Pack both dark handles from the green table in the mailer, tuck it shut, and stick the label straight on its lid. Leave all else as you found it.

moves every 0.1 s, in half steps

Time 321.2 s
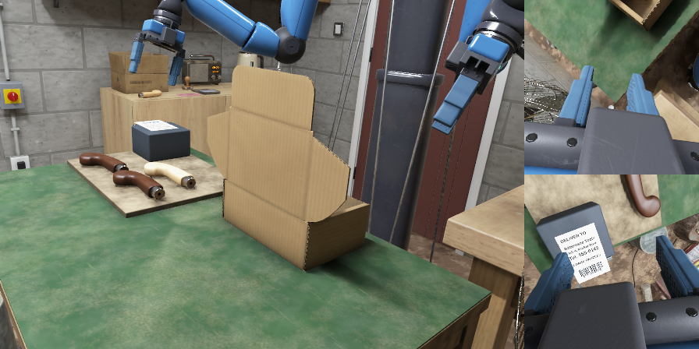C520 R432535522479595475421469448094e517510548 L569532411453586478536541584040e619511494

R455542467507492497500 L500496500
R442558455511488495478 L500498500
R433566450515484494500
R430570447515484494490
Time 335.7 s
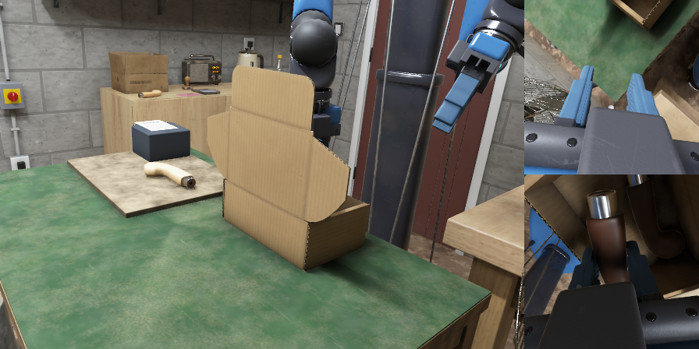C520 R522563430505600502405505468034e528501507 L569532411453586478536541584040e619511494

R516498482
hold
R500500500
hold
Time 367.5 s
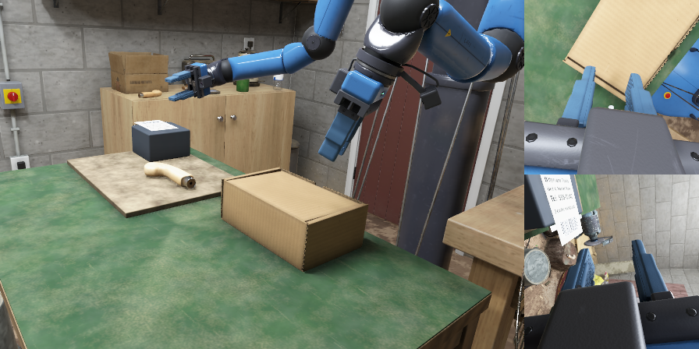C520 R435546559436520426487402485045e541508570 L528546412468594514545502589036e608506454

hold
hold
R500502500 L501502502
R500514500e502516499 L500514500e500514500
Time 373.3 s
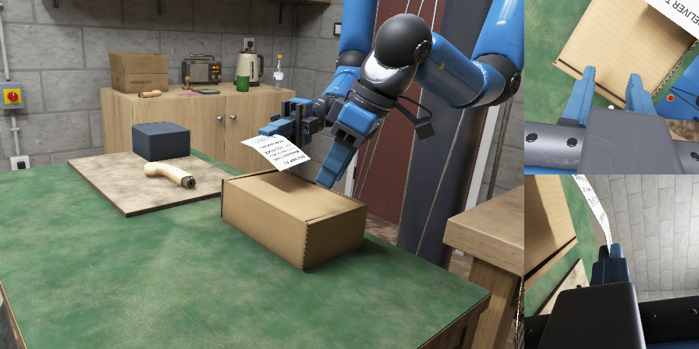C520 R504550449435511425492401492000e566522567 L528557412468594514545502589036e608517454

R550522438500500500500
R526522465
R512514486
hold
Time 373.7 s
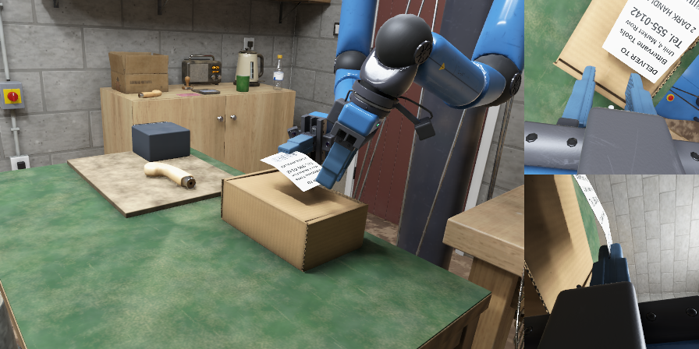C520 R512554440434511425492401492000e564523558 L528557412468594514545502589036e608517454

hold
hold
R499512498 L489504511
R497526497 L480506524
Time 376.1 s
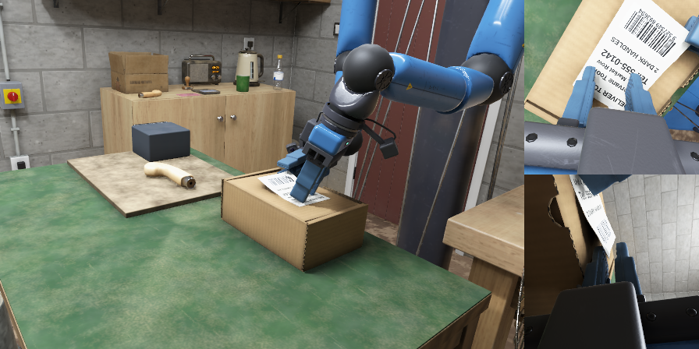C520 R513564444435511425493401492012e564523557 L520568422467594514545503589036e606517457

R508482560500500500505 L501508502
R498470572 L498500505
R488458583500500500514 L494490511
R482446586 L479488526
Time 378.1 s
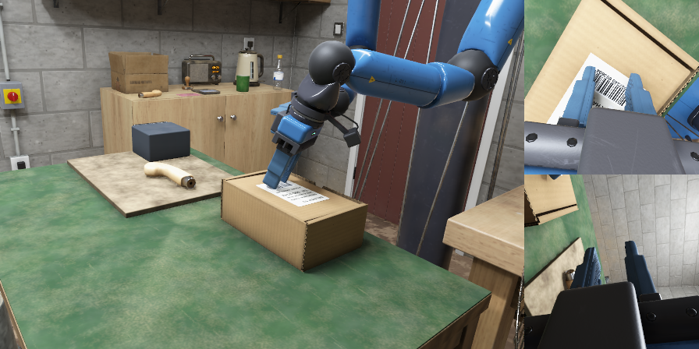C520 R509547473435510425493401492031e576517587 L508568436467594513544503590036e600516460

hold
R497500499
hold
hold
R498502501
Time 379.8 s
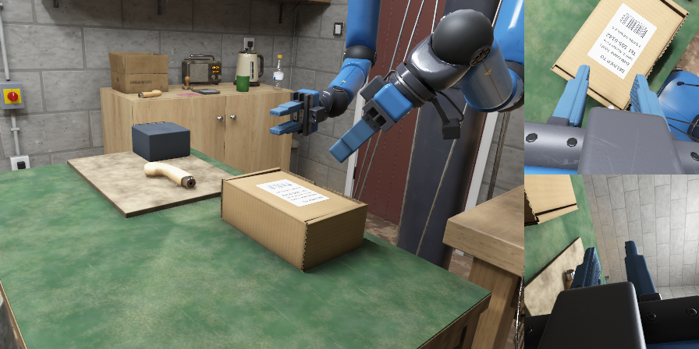C520 R508547473435510425493401492031e576517587 L534545415443578526544502590048e618520458

L516490487
L505498496500500500503
hold
hold
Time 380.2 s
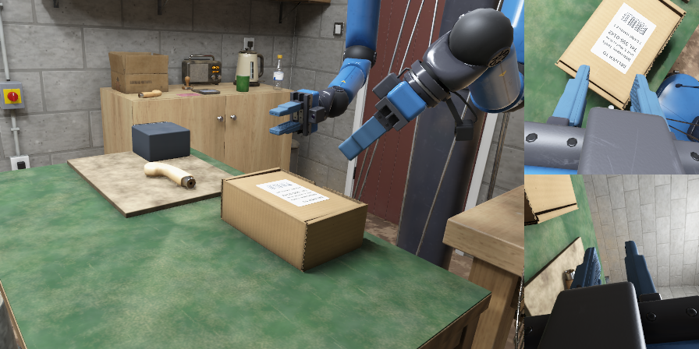C520 R508547473435510425493401492031e576517587 L535544413441576527544502590048e618520458

hold
L500498500500500500503
hold
hold
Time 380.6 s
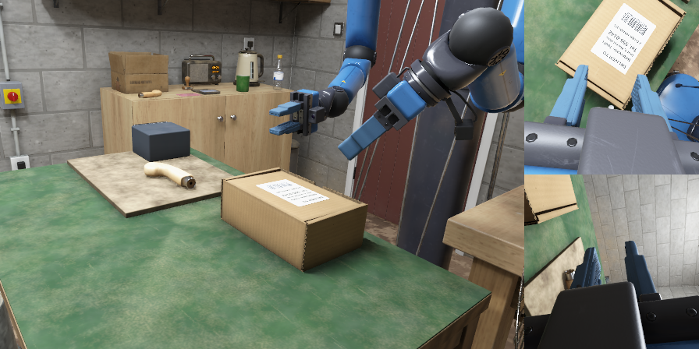C520 R508547473435510425493401492031e576517587 L535544413441576527544502590051e618520457

hold
hold
hold
hold
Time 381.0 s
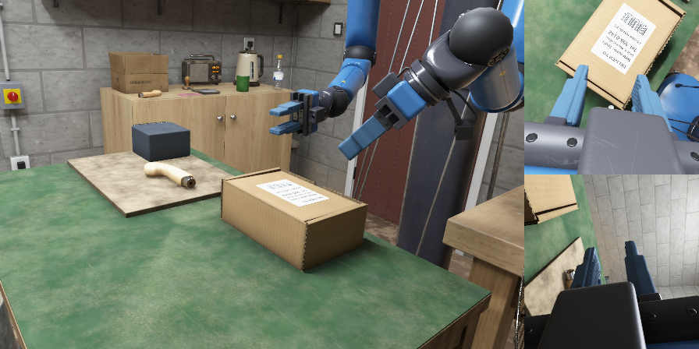C520 R508547473435510425493401492031e576517587 L535544413441576527544502590051e618520457

hold
hold
hold
hold
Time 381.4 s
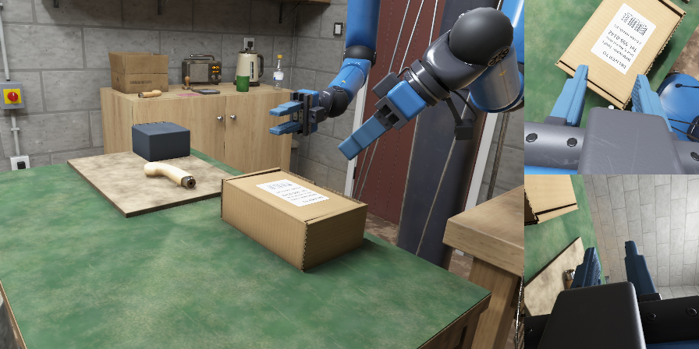C520 R508547473435510425493401492031e576517587 L535544413441576527544502590051e618520457

done
